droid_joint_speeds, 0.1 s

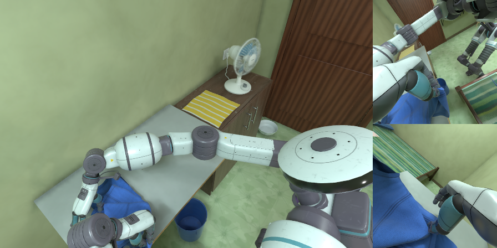R joints 125 -15 -84 37 -66 66 130, 814 391 65, -1 4 -100, -12 99 4, 59, tips 21 18 153, 30 98 155, 6 98 154. L joints 99 77 -44 113 127 -94 -52, 538 358 166, -9 1 -100, 10 99 0, 0, tips 20 -45 154, 30 -62 155, 7 -60 155. Torso joints 288. Camera 267 518 970, 40 -61 -69, -84 -54 0

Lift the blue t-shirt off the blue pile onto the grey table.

[-0.03, 0.00, -0.01, 0.01, -0.01, -0.02, -0.01, 0.50, 0.000, 0.000, 0.000, 0.000, 0.000, 0.000, 0.000, 0.000, 0.000, 0.00, 0.00, 0.00, -0.01, 0.00, 0.00, 0.00, 1.00, 0.000, 0.000, 0.000, 0.000, 0.000, 0.000, 0.000, 0.000, 0.000, 0.000]
